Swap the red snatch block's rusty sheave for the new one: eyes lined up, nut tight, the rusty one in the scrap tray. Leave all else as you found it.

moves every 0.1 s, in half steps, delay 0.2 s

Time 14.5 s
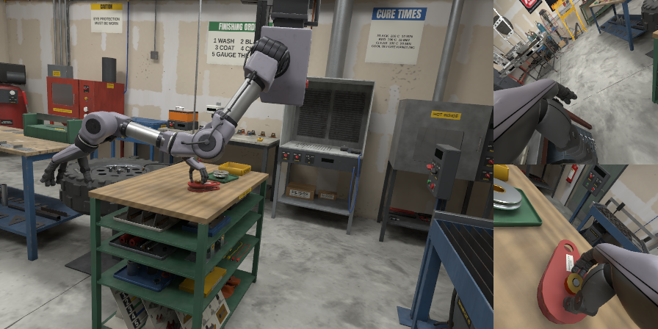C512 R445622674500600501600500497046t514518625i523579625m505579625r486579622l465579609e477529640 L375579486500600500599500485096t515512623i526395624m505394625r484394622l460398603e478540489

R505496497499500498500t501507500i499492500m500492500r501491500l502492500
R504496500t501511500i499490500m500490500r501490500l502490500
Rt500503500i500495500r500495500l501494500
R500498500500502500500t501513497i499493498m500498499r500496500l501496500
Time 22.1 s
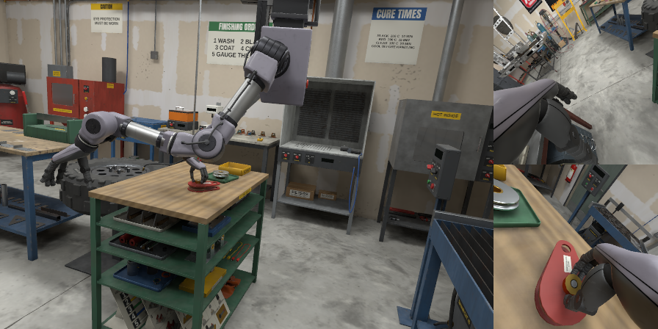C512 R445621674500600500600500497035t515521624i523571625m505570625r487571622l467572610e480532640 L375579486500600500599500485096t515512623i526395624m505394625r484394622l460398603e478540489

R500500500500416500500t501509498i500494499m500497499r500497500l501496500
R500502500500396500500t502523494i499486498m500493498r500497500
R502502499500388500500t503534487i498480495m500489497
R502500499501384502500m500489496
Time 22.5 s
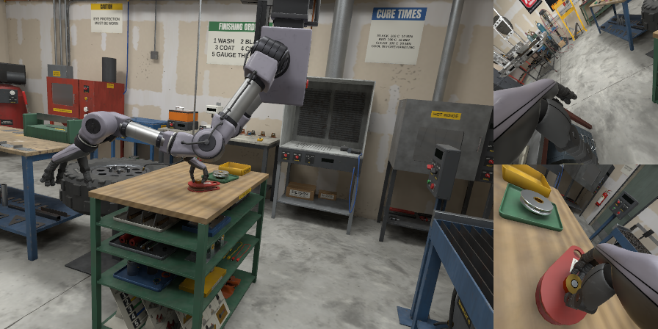C512 R445621674501600499585500552031t515525624i523571625m505570625r487567622l468568610e493543632 L375579486500600500599500485096t515512623i526395624m505394625r484394622l460398603e478540489

R502500499501380502500i498480494m500487496r500498500l501498500
R502500499501382502500t503529489i499481495r500498500l501497500
R503500501501382502500t503526491i499483496m500488497
R501502502498384501500t503522494i499486497m500491498
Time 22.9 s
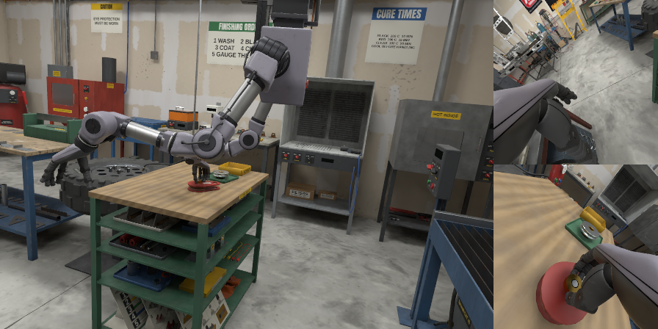C512 R445621673501600500515500599029t515526624i523571625m505570625r488564622l468565610e517553625 L375579486500600500599500485096t515512623i526395624m505394625r484394622l460398603e478540489

R501502502498382501500t502517495i499489497m500492498
R500500500499382503500t502512497i499492498m500494498
R502500499499390503500t501508498i500494499m500496499
R500500500497394502500m500495498
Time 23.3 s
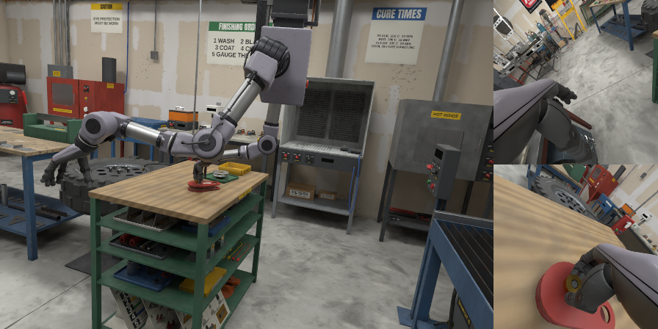C512 R446620674502600500434501575030t515525624i523571625m505570626r488564622l468564610e537554630 L375579486500600500599500485096t515512623i526395624m505394625r484394622l460398603e478540489

R500502500497396502500t501512497i499492498m500494498
R500502500497398502500t501516496i499490498m500493498
R500500500497398499500t502520495i499489498m500493498
R500500500497394499500t502522494i499488497m500492498
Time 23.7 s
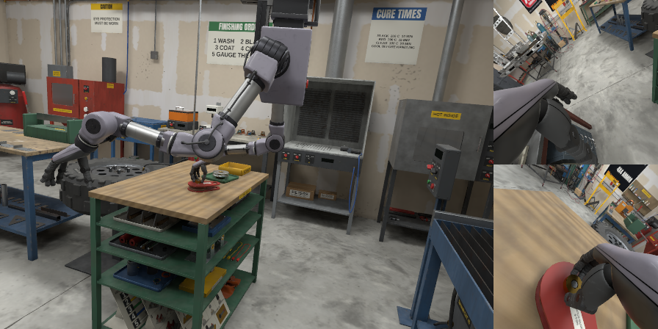C512 R446621674501600501400501507030t515524624i523570625m505569625r488564622l468564610e543552646 L375579486500600500599500485096t515512623i526395624m505394625r484394622l460398603e478540489

R500502500497390499500
R500500500496384500500t502521494
R499500498496384498500t502519495i499489498
R499500498496384498500t502518495i499490498m500493498
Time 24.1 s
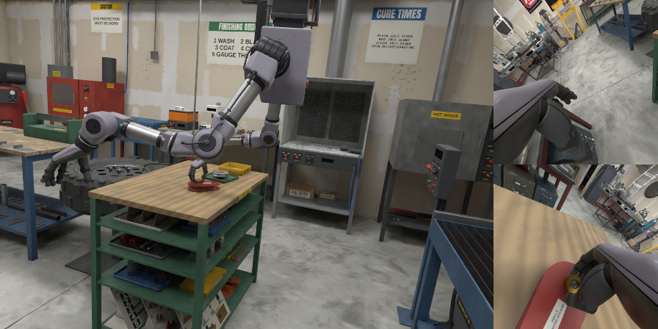C512 R446620674500600502427501432030t515525624i523570625m505569625r488564622l468564610e531546661 L375579486500600500599500485096t515512623i526395624m505394625r484394622l460398603e478540489

R499500498496382498500t501517496
R499502498499384498500t501516496i499491498
R499500498499386498500t501515496m500494498
R499500498498406497500t501514497i499491498
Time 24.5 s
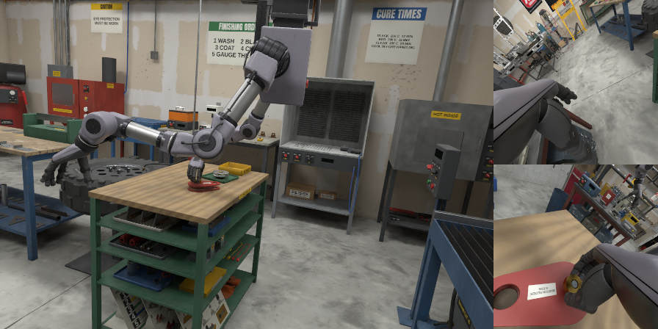C512 R445621674499600501506501400030t515525624i523570625m505569625r488564622l468564610e502540660 L375579486500600500599500485096t515512623i526395624m505394625r484394622l460398603e478540489

R501500497500426496500t500510498i500494499m500496499
R501498497501458497500t500503500i500498500m500499500
R501500497502486499500t500499500i500501500m500501500
Rr500501500l500501500
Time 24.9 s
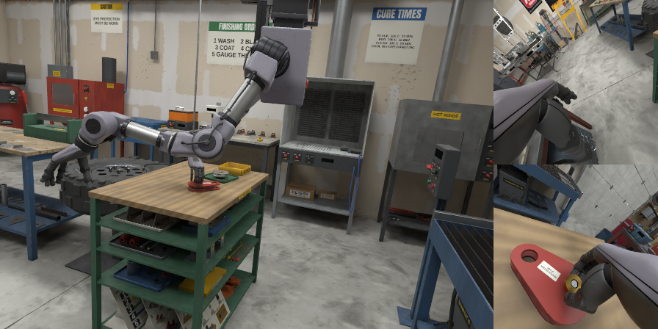C512 R445620674500600499556500417031t516524624i523571626m505570625r488564622l468564610e482529654 L374579486500600500599500485096t515512623i526395624m505394625r484394622l460398603e478540489

Ri500501500m500501500r500502500l500502500
Rt499500500i500501500m500501500
Rt500497500i500504500m500504500r500504500l499504500
Rt499494500i501505500m500506500r499508500l498507500
Rt499493500i500503500r499511500l498509500
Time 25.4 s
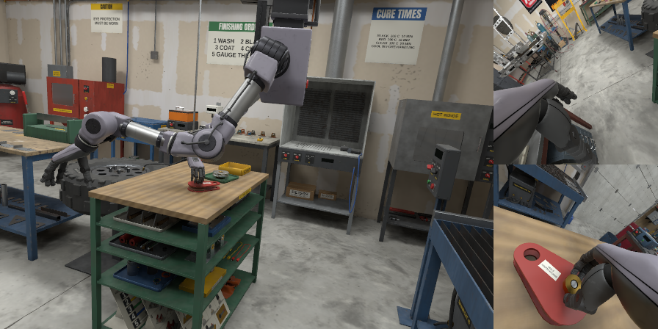C512 R445620674500600500557500418035t516522624i523573626m505571625r488566622l468566610e482530654 L375579486500600500599500485096t515512623i526395624m505394625r484394622l460398603e478540489

Rt500497500m500502500r499508500l498509500
R500500500500512500500l499505500
R500500500500538500500t500501500
R503500501500568500500
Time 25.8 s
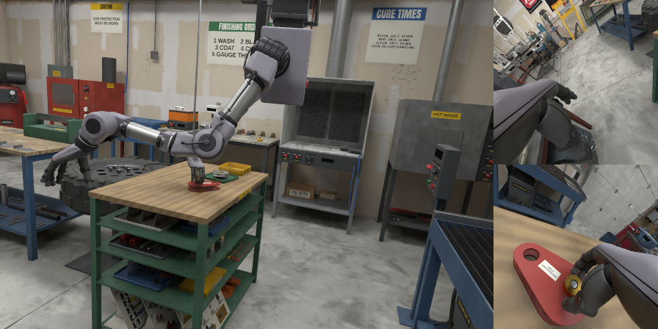C512 R445620674500600500556500417045t515516624i523576626m505577626r487576622l466576610e484530654 L375579486500600500599500485096t515512623i526395624m505394625r484394622l460398603e478540489

R504500502500594500500
R504500502500612500500
R502500499498618501500
R501500497499618503500
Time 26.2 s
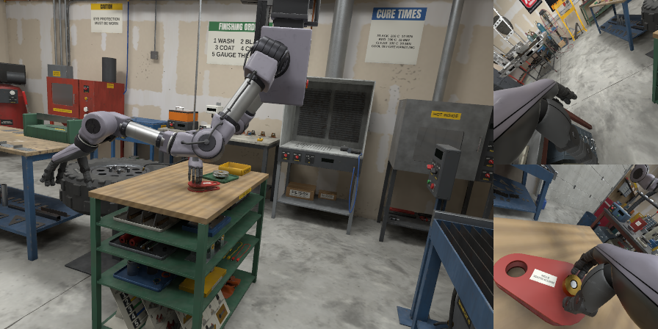C512 R446620674501600501504501400044t515517624i523576626m505576625r487577622l466577610e506541660 L375579486500600500599500485096t515512623i526395624m505394625r484394622l460398603e478540489

R502500496499620503500
R502500496499618503500
R501500497500616504500
R499500498500612504500
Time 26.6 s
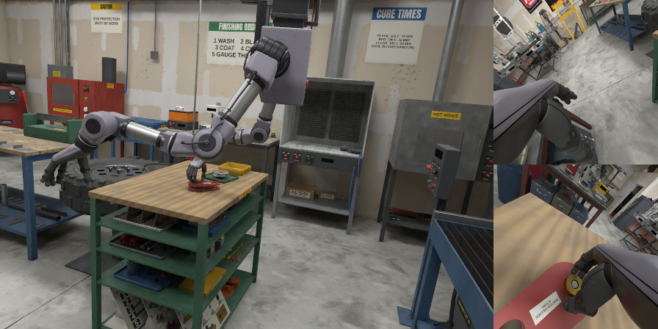C512 R446621674502600501426502433044t515517624i523576626m505576625r487577622l466577610e533547660 L375579486500600500599500485096t515512623i526395624m505394625r484394622l460398603e478540489

R499500498500606504500
R497498499502604503500
R498498497503604501500
R498500497503602501500
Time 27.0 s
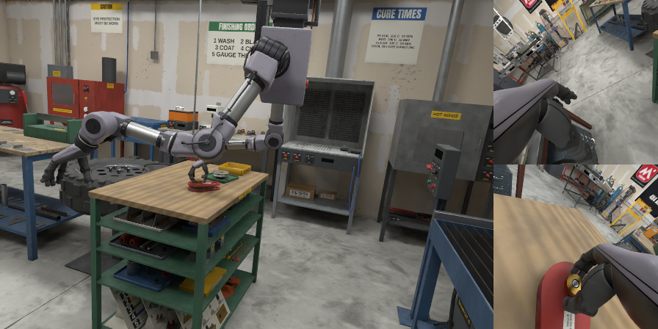C512 R446621674501600499400501509044t515517624i523576626m505576625r487577622l466577610e543552644 L375579486500600500599500485096t515512623i526395624m505394625r484394622l460398603e478540489

R496500498503606501500
R496500498504610500500
R497500499504616500500
R497500499503618498500
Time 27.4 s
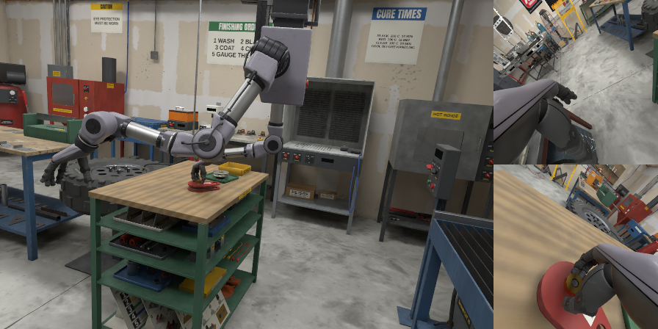C512 R446620674501600498435502576044t515517624i523576626m505576625r487577622l466577610e536554629 L375579486500600500599500485096t515512623i526395624m505394625r484394622l460398603e478540489

R496500500502618499500
R496498500502616499500
R497498499502620496500
R497498499501618497500
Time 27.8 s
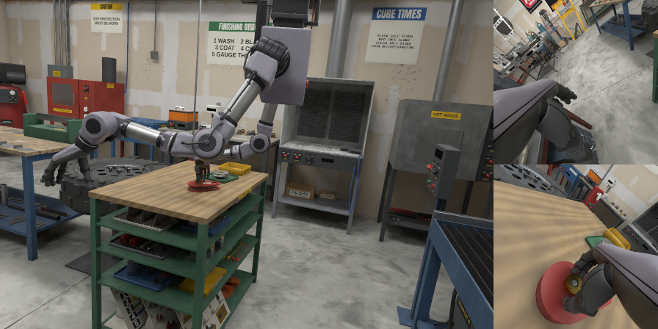C512 R446621674499600499517501599044t515517624i523576626m505576625r487577622l466577610e515552625 L375579486500600500599500485096t515512623i526395624m505394625r484394622l460398603e478540489

R497496502501616497500
R499498503501616497500
R498496501500604496500
R500496500498588497500t500501500i500499500m500499500r500499500l500501500
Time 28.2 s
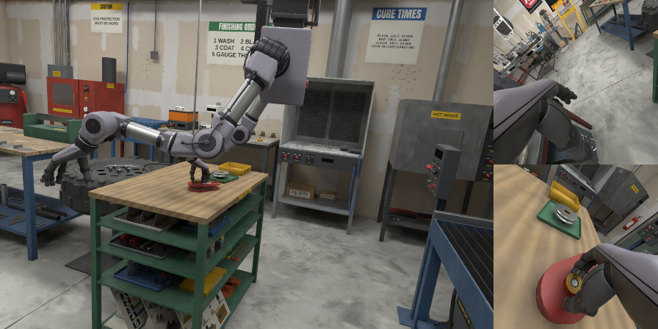C512 R445621674499600500586501550044t515517624i523576626m505576625r487577622l466577610e491542633 L375579486500600500599500485096t515512623i526395624m505394625r484394622l460398603e478540489

R502496499499556498500t500504500i500495500m500496500r500496500l500498500
R502498499499524498500t500505500i499494500m500495500r500495500l501497500
Rt500505500i499494500m500495500r500495500
Rt500505500i500495500m500495500r500495500l501496500
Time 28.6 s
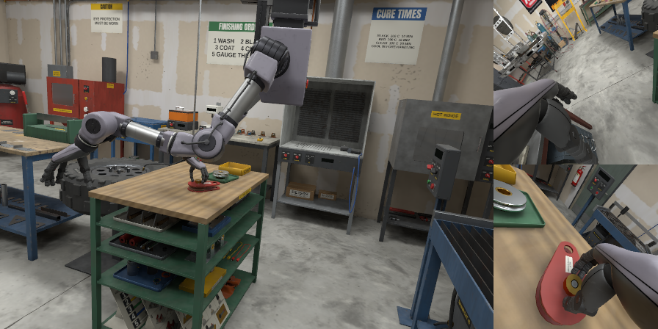C512 R446620674500600500600500498040t515519624i523574626m505574626r487574622l466576610e481533640 L375579486500600500599500485096t515512623i526395624m505394625r484394622l460398603e478540489

R500500500500482500500t500504500i500499500
R500500500500454500500t501514497i499491498m500497499r501494500l501494500
R500500500500422500500t502526491i499483495m500494497l501493500
R500500500500398500500t503528490i499482495m500493497
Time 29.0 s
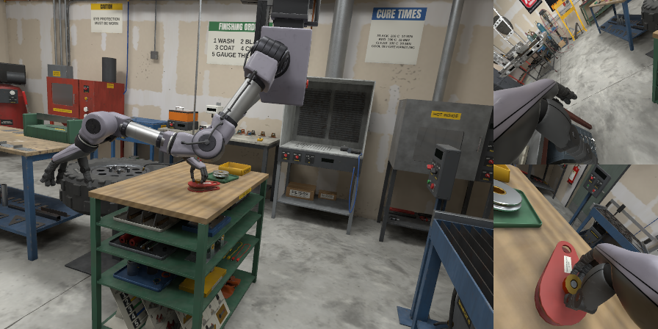C512 R446620674500600500600500507033t515523625i523572626m505569626r487569622l467572610e484536637 L375579486500600500599500485096t515512623i526395624m505394625r484394622l460398603e478540489

R500500500500388500500t502523492i499484495
R502500499501382502500t502523493i499482495m500492497r500498500l501497500
R502500499499384503500t502521494i499483496m500492498
R500500500499382503500t502519495i499484496m500493498
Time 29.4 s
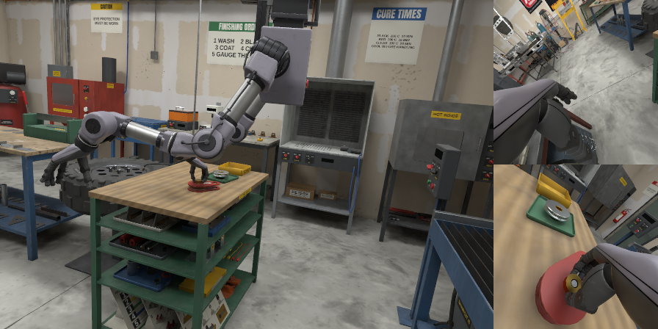C512 R445620674501600499568500574030t515526624i523571626m505569625r488565622l468565610e504548628 L375579486500600500599500485096t515512623i526395624m505394625r484394622l460398603e478540489

R500500500501384502500t502518496i499486497
R502500499501384502500t502516496i499488497m500494498
R501500497499382503500t502514497i499489498m500495499
R499500498498382501500t502512497i499490498m500496499
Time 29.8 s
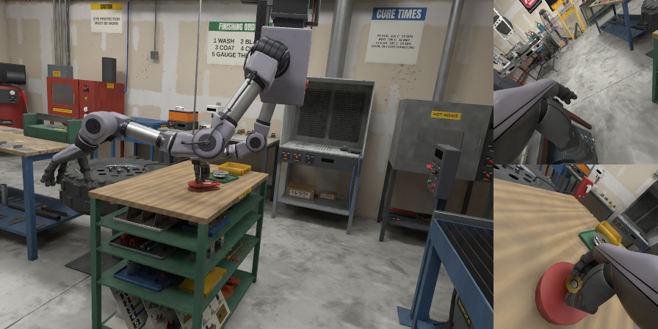C512 R446620674501600500487500599030t514525624i523571626m505569625r488563622l469563610e527554626 L375579486500600500599500485096t515512623i526395624m505394625r484394622l460398603e478540489

R499500498498386501500t502510498
R499500498498392504500t502509498i499491498
R502500499497398502500t502508498m500496499
R501500497498400501500
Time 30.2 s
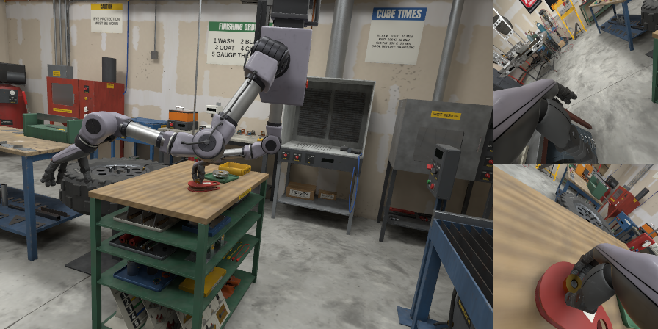C512 R446620674502600500416501554031t515524624i523571626m505569625r488563622l469563610e542554637 L375579486500600500599500485096t515512623i526395624m505394625r484394622l460398603e478540489

R501500497498398501500t501510498i499490498
R501500497497392499500t502514497i499489498m500496499
R501500497497392499500t502517496i499488497m500495499
R502500499497388499500
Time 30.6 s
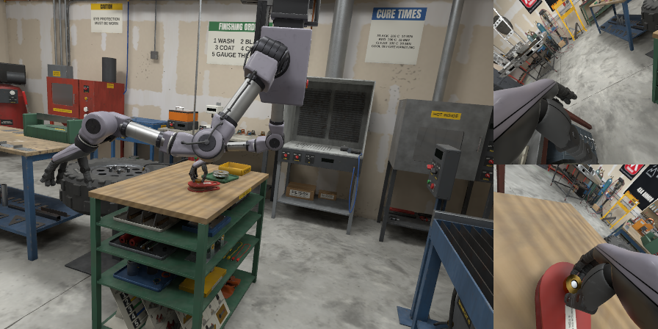C512 R446620674500600501402501481031t515524624i523570626m505569625r488563622l469563610e540549655 L375579486500600500599500485096t515512623i526395624m505394625r484394622l460398603e478540489

R502500499496384498500t503515497i499490498m500496499
R500500500496382498500t503513497
R500500500499382498500t502512497i499491498m500497499
R502500499499382498500t501511498i499491498
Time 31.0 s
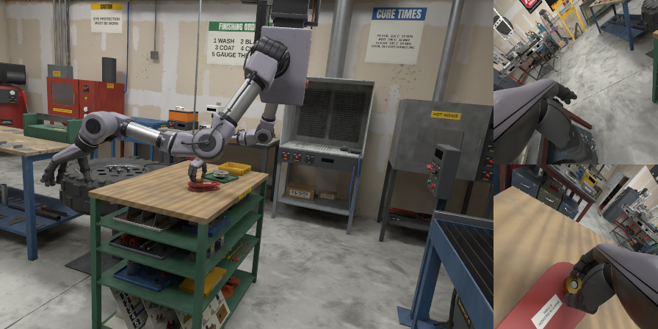C512 R446620674500600501449501414030t515524624i523570626m505569625r488563622l469563610e519544663 L375579486500600500599500485096t515512623i526395624m505394625r484394622l460398603e478540489

R501500497501386497500t500509498i499492498
R501500497501402497500t501510498
R501498497501420497500t500508498i499493498m500498499
R502498499502454496500t500504500i500498500m500499500
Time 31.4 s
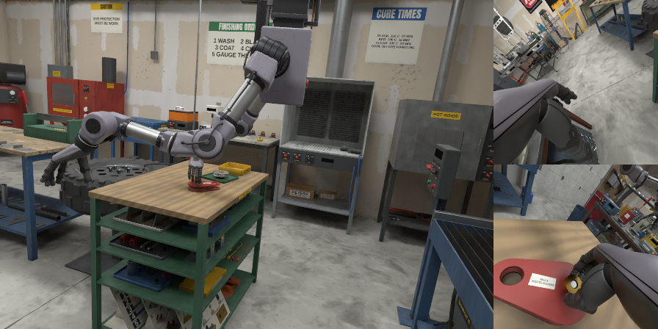C512 R445620674499600499531500405031t516523624i523570626m505568625r488563622l469563610e491535656 L375579486500600500599500485096t515512623i526395624m505394625r484394622l460398603e478540489

R500500500502480496500t500501500i500501500m500501500
R500500500t500501500r500501500l500501500
R500500500502500499500t500500499i500501500m500502500r500502500l500502500
Rt500499500i500501500
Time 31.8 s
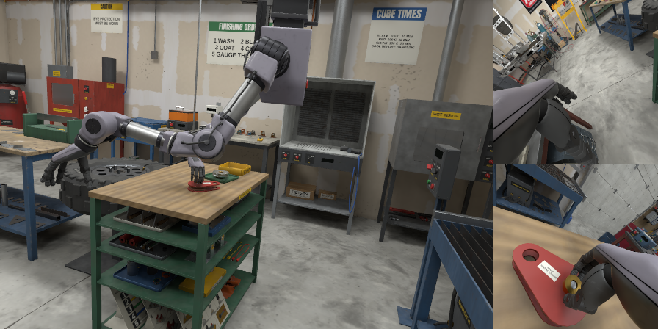C512 R445620674500600499557499418033t516522625i523571626m505569625r488563622l469563610e482529654 L375579486500600500599500485096t515512623i526395624m505394625r484394622l460398603e478540489

Rt500498500i500503500m500503500r500503500l499503500
Rt500494500i501506500m500506500r499508500l499507500
Rt499495500i500504500r499510500l498509500
R500500500500508500500t499497500r499509500l498510500
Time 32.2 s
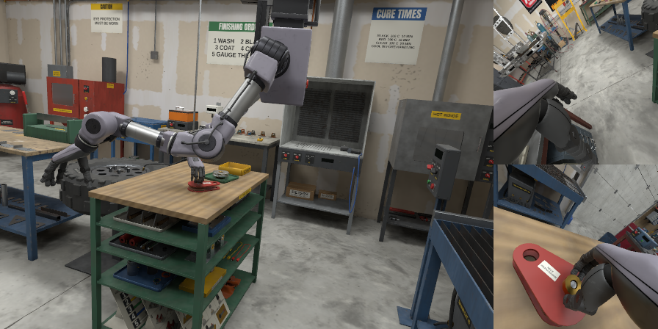C512 R445620674500600500557499418037t516520624i523574626m505572625r488566622l468566610e482530654 L375579486500600500599500485096t515512623i526395624m505394625r484394622l460398603e478540489

R501500502500536500500t499500500
R501500502502566499500t500501500
R504502502500592500500
R503502501501610502500
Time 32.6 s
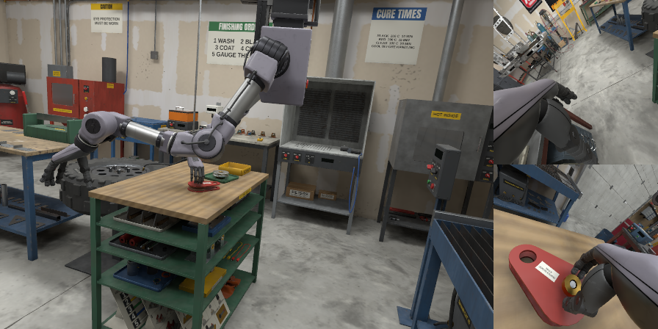C512 R445620674501600500541500409045t515517624i523577626m505576625r487576622l466577610e491535656 L374579486500600500599500485096t515512623i526395624m505394625r484394622l460398603e478540489

R503500501501616502500
R501498497499616503500
R501498497498618504500
R501500497498616504500
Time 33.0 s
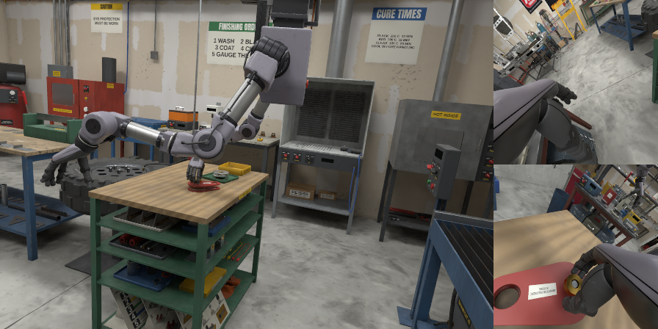C512 R446620674502600502462502407044t515517624i523577626m505576625r487576622l466577610e521545662 L375579486500600500599500485096t515512623i526395624m505394625r484394622l460398603e478540489

R501500497499614503500
R501500497499614503500
R499500498502610503500
R499498498504608502500
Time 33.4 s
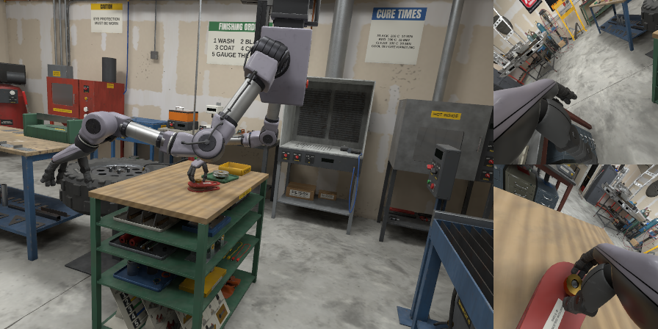C512 R446620674502600500406502467044t515517624i523577626m505576625r487576622l466577610e541549654 L375579486500600500599500485096t515512623i526395624m505394625r484394622l460398603e478540489

R498498497504608502500
R496500498503606501500
R496500498503608501500
R496498498503614501500
